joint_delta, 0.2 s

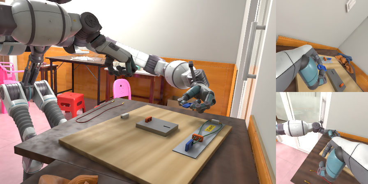R joints 130 42 -89 129 66 -57 80, 594 82 913, -18 37 -91, 91 41 -1, 8, tips 24 38 133, 27 78 135, 8 55 93. L joints 97 47 -64 82 128 -34 15, 896 118 846, -14 -92 -37, -99 15 0, 7, tips 24 -38 133, 27 -74 135, 9 -56 78. Torso joints 271. Base. Camera 1256 -577 1078, -63 74 -24, 75 66 6

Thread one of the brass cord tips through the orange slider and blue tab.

R545471457500493492513499t500500500i500500500m500500499 L501500500500500500501493t501494498i501506498m500500500 B500500500
